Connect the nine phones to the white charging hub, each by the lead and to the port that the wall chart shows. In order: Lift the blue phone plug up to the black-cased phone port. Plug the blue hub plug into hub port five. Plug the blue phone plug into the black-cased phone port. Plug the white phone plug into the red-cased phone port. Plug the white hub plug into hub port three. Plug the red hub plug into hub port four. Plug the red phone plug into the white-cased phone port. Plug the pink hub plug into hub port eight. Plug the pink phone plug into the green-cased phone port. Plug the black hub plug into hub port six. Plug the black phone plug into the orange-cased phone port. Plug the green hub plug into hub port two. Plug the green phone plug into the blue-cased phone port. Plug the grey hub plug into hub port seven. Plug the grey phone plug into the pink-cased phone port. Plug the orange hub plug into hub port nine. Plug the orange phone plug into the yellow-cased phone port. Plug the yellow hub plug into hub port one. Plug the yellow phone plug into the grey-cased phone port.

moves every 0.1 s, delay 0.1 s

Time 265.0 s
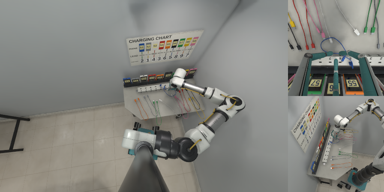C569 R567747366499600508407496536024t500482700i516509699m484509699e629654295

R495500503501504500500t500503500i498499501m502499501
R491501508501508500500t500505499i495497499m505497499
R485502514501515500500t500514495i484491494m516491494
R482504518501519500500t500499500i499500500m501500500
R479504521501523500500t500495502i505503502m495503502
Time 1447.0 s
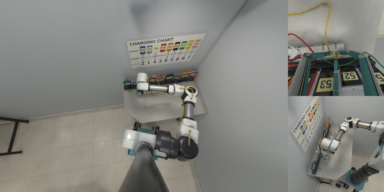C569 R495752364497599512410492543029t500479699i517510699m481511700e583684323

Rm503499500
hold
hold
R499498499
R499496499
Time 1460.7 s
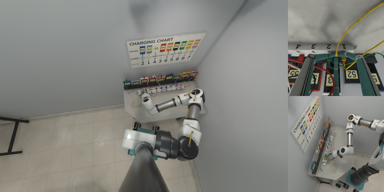C569 R502760362490573568409466523006t500492699i508507699m493504698e596683318

R499501500
hold
hold
hold
hold
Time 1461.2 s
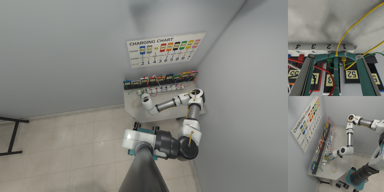C569 R502760363490573568409466523005t500492699i508507699m493504698e596683318

R499499500
hold
hold
hold
hold
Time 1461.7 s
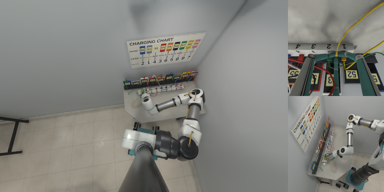C569 R502760363490573567409466523006t500492699i508507699m493504698e596683318

Rt500505498i493493497m504497498
Rt500500499i498496498m500500499
Rt500494501i504500500m495503501
Rt500492501i506502500m493504502
R499500499t500492501i506502500m493504502
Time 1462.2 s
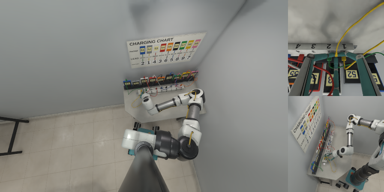C569 R502760363490573568409466523010t500489699i510507699m490506698e596683318

Rt500492501i505502500
Ri505501501
Rt500493502
R499501498t500493502
R500500497t500493502i504500501
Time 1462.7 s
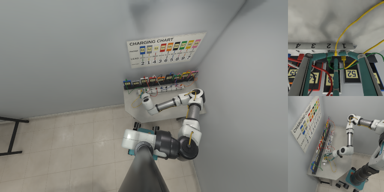C569 R502759363490573568409466523019t500485699i514509699m485508700e596683318

R500499495t500493502i504500501
R501499493501500500500
R501498491502500500500
R501499488503500501500
R500498487504500501500i500500501
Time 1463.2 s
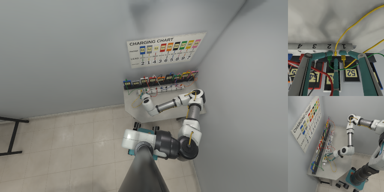C569 R502758360490572569409466522025t500480700i517509700m485509700e596683318

R500499486504500501500t500499500i498500499m502499499
R500499487504500501500t500507498i492496497m507496497
R501499489504500500500t500513496i487493495m513493495
R500498492503500500500t500515495i485492494m515491494
R499498495502500500500t500497502i505503503m493504503
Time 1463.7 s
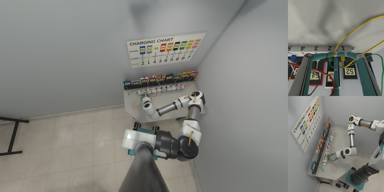C569 R503758355489567573409463520000t500491696i506503696m496502695e597687316

Rt500492503i509506504
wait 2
Rt500499500
hold
R499500498501500500500t500502499i498499499m503498499
R499501498502501500500t500511497i486492495m514492495
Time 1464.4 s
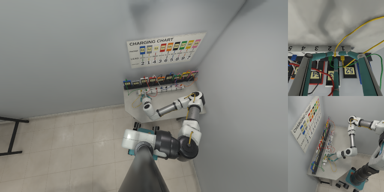C569 R503758355489567573409463520021t500483699i515508699m486508700e597688315

R500503497505502500500t500501500i499500500m501499500
R500505497507503501500t500509497i488493495m512493495
R501506497508503501500t500496502i505503503m494503503e499522490
R501507497509503501500e500526487
R501507497508502501500i506504503e501525485
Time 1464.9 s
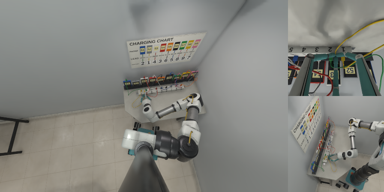C569 R503759354490561579410460519006t500489698i508504698m492504698e596692314

R500507498e502520486
R499506499502501500500e504515488
R499505500e504513489
Re504510491
hold
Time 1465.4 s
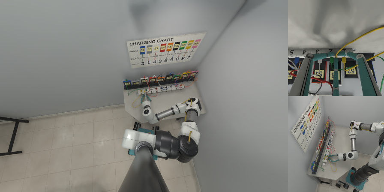C569 R504762354492556582411459519015t500486700i512507700m488506700e596701309

R499500499
hold
hold
hold
hold
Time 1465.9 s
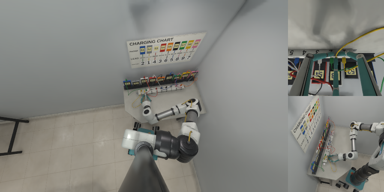C569 R504762354492556582411459519015t500486700i512507700m488506700e597703307

Rt500504500i496498500m505498500
Rt500505500i495497500
Rt500505500i495497500m506497500
Rt500505500i495497500m506497500
Rt500505500i495497500m506496499
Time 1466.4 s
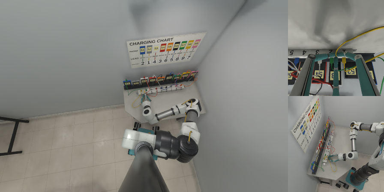C569 R504762354492556582411459519004t500492700i507504700m492505701e597703307

Rt500506500i494497500m508496499
Rt500507499i493496499m504498498
Rt500504498i495497498m506497497
Rt500509496i489494495m513493494
Rt500513495i484491493m517490493
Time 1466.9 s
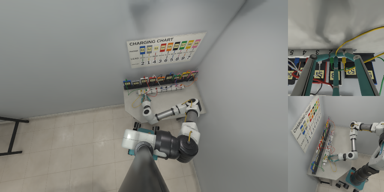C569 R504762354492556582411459519002t500493700i506504701m493504701e597703307

Rt500514495i483490493m518490493
hold
hold
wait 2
R499498499
R499495497499500500500
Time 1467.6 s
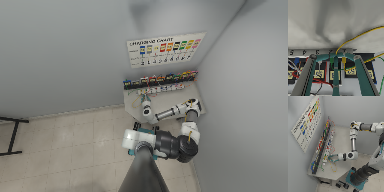C569 R504762355492556582411459519001t500493700i506504701m494504701e597703308

R499490495494500499500
R500486494488500499500
R500482493481500498500
R501482493477500497500e507473512
R500482493477500497500e505472513
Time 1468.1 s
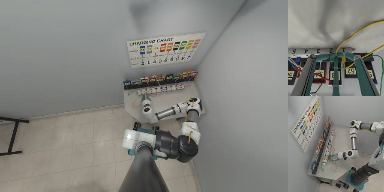C569 R504758352492568573410463525000t500493700i506504701m495503701e598698310

R499486494481500498500m515491493e504476511
R499491495488500499500
R499496497
hold
hold
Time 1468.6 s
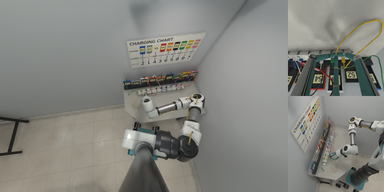C569 R505755349494582557410471532000t500493700i506504701m496503701e599691313

hold
hold
hold
R498491499497500499500
R497482499493501499500
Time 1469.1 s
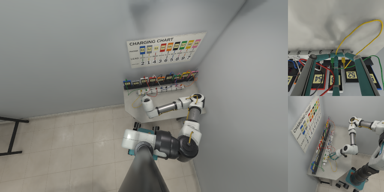C569 R505755349494582557410471532000t500493700i506504701m496503701e599691313

R495469500489502499500
R494462500485503499500
R491459502483503499500
R487460505483504499500
R480461510483505499500e476469521
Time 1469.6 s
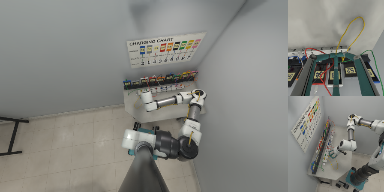C569 R503742348497591541410479539000t500493700i506504701m496503701e596683318

R474462515483506499500
R471466518483506499500
R472473520485506499500
R476482521489504500500
R478489523492503500500
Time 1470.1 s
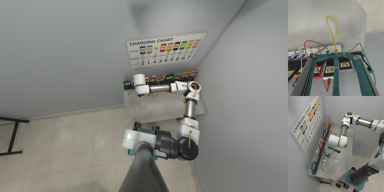C569 R493729354501598518414492551000t500493700i506504701m496503701e583671327

R480494525494502501500
R480496526495502500500
R482497523496502500500
R484497517497501500500
R490498510
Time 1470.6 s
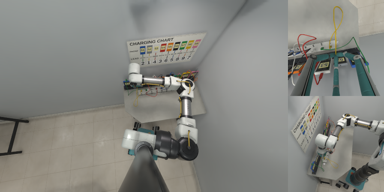C569 R485727364501600508416496554000t500493700i506504701m496503701e572668330

hold
hold
hold
hold
hold
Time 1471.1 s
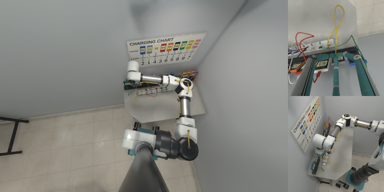C569 R484726365501600507416496554000t500493700i506504701m496503701e569668331

hold
hold
hold
hold
hold
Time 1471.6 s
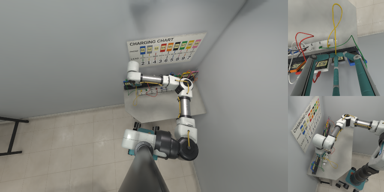C569 R484727365500600507416496554000t500493700i506504701m496503701e569668331

hold
hold
hold
R497500502499503500500
R495501504499506500500
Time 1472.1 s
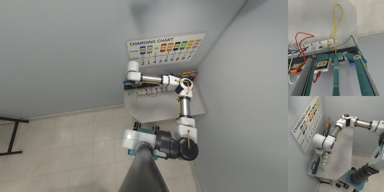C569 R484727365500600507416496554000t500493700i506504701m496503701e569668331

R493502507500507500500
R493502509500507500500
R495501510
R496499511
R496498512
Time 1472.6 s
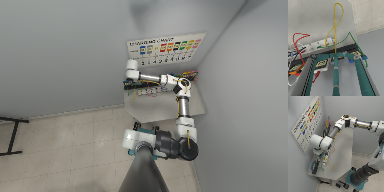C569 R482727369501600506421497561000t500493700i506504701m496503701e566668331

R497498513501500500500
R497498512
R497498512
R497498511
R497498511
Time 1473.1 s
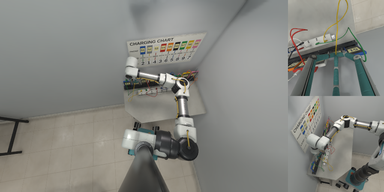C569 R481727375501600507421496561000t500493700i506504701m496503701e562667332

R498497511
R498497509
R499497506
R498499502
hold
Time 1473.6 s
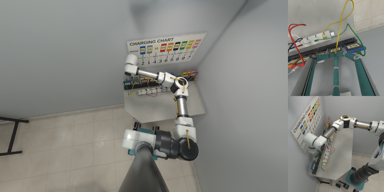C569 R480726379501600507421496561000t500493700i506504701m496503701e561666332

hold
hold
R499499499
hold
R499498500
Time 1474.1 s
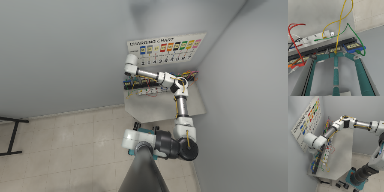C569 R480726379501600507421496561000t500493700i506504701m496503701e561666332

R499498502
R499497503
R498497504
R498496504
R498497504
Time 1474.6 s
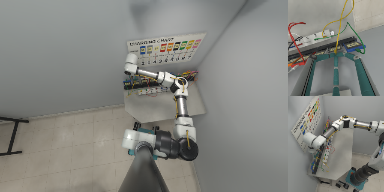C569 R480726380501600507421496561000t500493700i506504701m496503701e560666332

R499497504
R499498504
R499498503
hold
hold
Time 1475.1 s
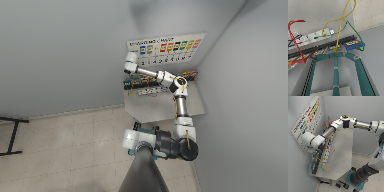C569 R480725382501600507421496561000t500494700i506504701m497503700e559665332

R499499500
hold
hold
hold
hold
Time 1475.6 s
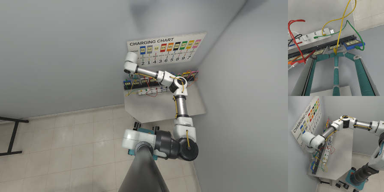C569 R480725383501600507421496561000t500494700i506504701m498503700e559665332

R499498500500498500500
R499498501500496500500
R498497502500494500500
R498497502500493499500
R498497502500493499500
R498498502500494500500
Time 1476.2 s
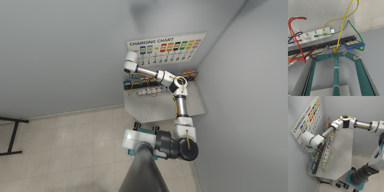C569 R480724383501600507417497555000t500494700i506504701m498503700e558664332

R499498501500496500500
hold
hold
hold
hold
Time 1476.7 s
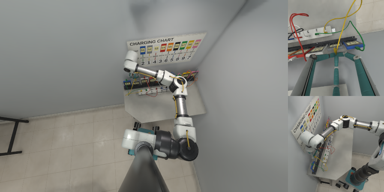C569 R480724384500600507414497552000t500494700i506504701m498503700e558664332

R498499500500496500500
R498499501500493500500
R498499501500489500500
R499499502500489500500
R499499501500490500500
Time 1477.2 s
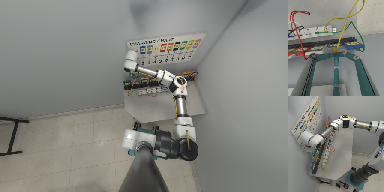C569 R480724384500600507411497546000t500494700i506504701m498503700e558664332

R499499501500492500500e501496500
hold
hold
hold
hold
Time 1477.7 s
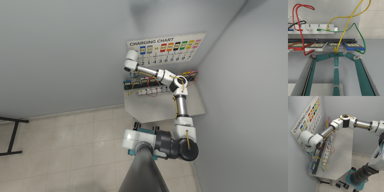C569 R480724385499600506407497536000t500494700i506504701m498503700e558663332

hold
R499499500
R499498500501501500500
hold
R499497500500501500500
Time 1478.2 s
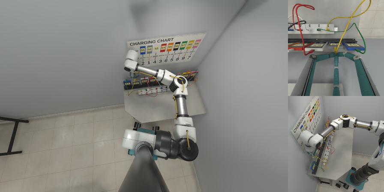C569 R480724385499600507407497536000t500494700i506504701m498503700e558663332

R499498500500501500500
hold
hold
hold
hold
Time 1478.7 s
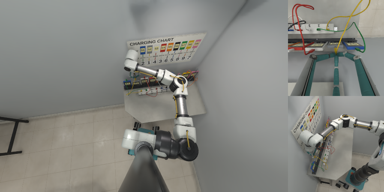C569 R480723386499600507407496537000t500494700i506504701m498503700e558662332

R499500499
R499501498
R499502498
R499503498
R500503499
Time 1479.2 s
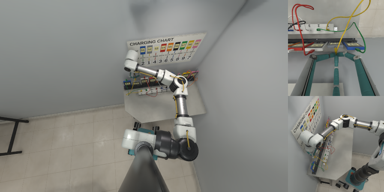C569 R480724385499600507407496537000t500494700i506504701m498503700e559663332

hold
hold
R499501499
hold
hold
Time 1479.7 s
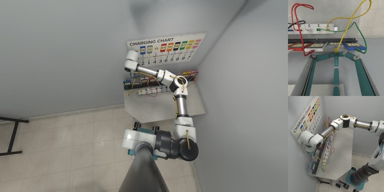C569 R480725386499600507407496537000t500494700i506504701m498503700e559663332

hold
R499500499501502500500
R499500499503503500500
R499501499504505500500
R499501500505506500500
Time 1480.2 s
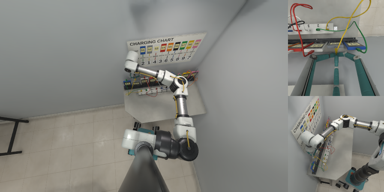C569 R480725386499600509408495539000t500494700i506504701m498503700e559663332

R498501500505506500500
R498501500505505500500
R498501500504504500500
R499501500503504500500
R499500500502503500500
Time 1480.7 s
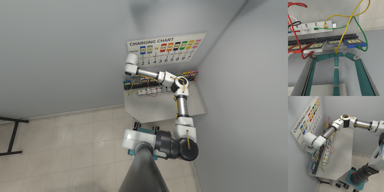C569 R480726387500599516412492546000t500494700i506504701m498503700e561665332

hold
hold
hold
hold
hold
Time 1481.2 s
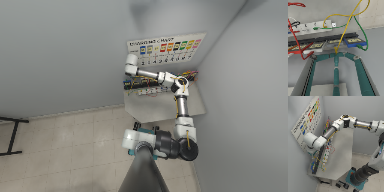C569 R480726387500599517413492548000t500494700i506504701m498503700e561665332

hold
R498500499501500500500
R498501499
R499502500502500500500
R499501500502500500500
R499501500502500500500
R499501499502500500500
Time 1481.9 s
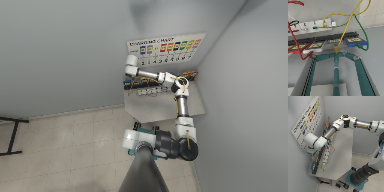C569 R480726387500598519413490547000t500494700i506504701m498503700e562665332

hold
hold
hold
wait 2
R499499498499500500500
R499499497498500500500
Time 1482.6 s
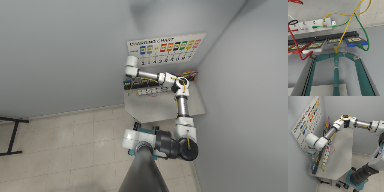C569 R480726387500598521413490547000t500494700i506504701m498503700e562666332

R500498496496500500500
R500498496496500499500
R500497495495500499500
R499498495496500500500
R499498495496500500500
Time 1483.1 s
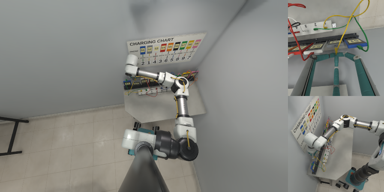C569 R480726386500599516413492548000t500494700i506504701m498503700e561665332

R500499495496500500500
R500499495496500499500
R500499494496500500500
R500500494497500500500
R501500495497500500500
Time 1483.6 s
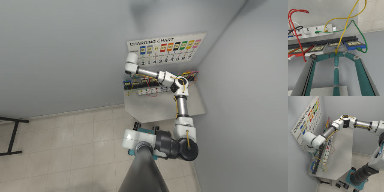C569 R481725384500599510413495548000t500494700i506504701m498503700e561665332

R500501495
R500501495
hold
hold
hold
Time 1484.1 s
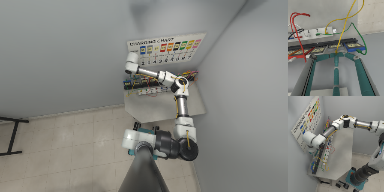C569 R481725382500600508412496548000t500494700i506504701m498503700e561665332

hold
hold
R499502497t500518493i477486489m519487490
R499502496t500523490i471483485m525483486
R499502495t500524489i470482484m526483485
R499502496
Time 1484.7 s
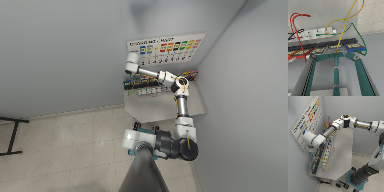C569 R481725382500600508412496548000t500494700i506504701m498503700e561665332

R500502497
hold
R500503499
R499503500
hold
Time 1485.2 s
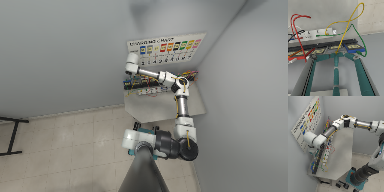C569 R481725381500600508412496548000t500495699i506503701m498503699e562665332

R499503499
hold
hold
hold
hold
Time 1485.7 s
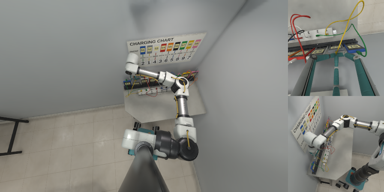C569 R481726381500600508412496548000t500495699i506503701m498503699e562665332

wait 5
R500503499t500524489i468482482m528482484
Rt500526488i466481481m530481482
R500504499
R499504498m530480482
R500504498
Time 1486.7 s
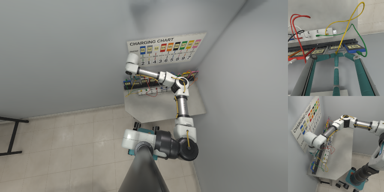C569 R481726381500600508412496548000t500496699i505503700m498503699e562666332

R500504499
hold
R499505500
hold
R499505499
